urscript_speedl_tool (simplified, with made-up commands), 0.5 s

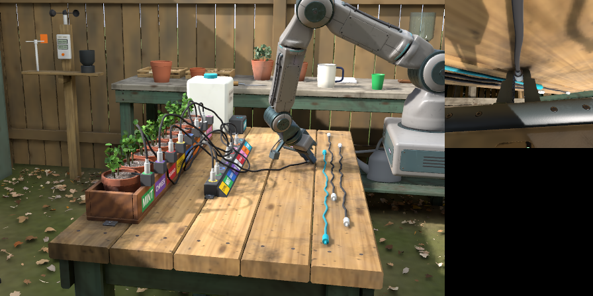R 292 471 1684, 55 70 46, -64 0 77, 12. Base. Camera 487, 0 25 97, 100 -1 0

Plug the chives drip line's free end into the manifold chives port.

speedl(in_tool([-0.043, 0.012, -0.084, 0.10, 0.10, 0.11]), a=5)
rq_move(255)
set_base([0.000, 0.000, 0.000])
